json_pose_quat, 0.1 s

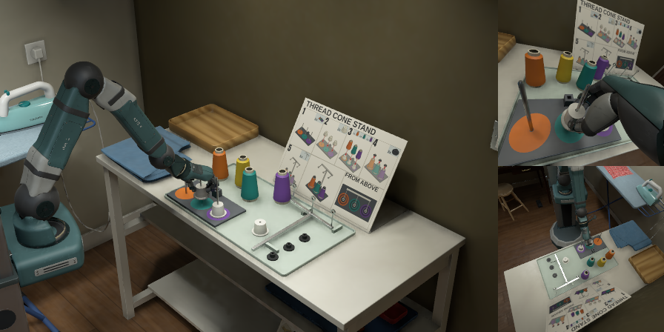R 579 104 75, 15 38 -91, 94 -35 1, 28, tips 15 25 124, 24 68 125, 5 67 125. Base. Camera -206 -1654 1274, 41 76 -50, 87 -49 -1
{"arm": {"position": [0.579, 0.104, 0.075], "rotation": [0.114, -0.801, -0.560, -0.175], "gripper": 0.028, "thumb": [0.015, 0.025, 0.124], "index": [0.024, 0.068, 0.125], "middle": [0.005, 0.067, 0.125]}, "base": [0.000, 0.000, 0.000]}

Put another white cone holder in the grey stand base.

{"arm": {"position": [0.579, 0.104, 0.050], "rotation": [0.114, -0.801, -0.560, -0.176], "gripper": 0.013, "thumb": [0.018, 0.050, 0.116], "index": [0.022, 0.055, 0.122], "middle": [0.006, 0.056, 0.120]}}
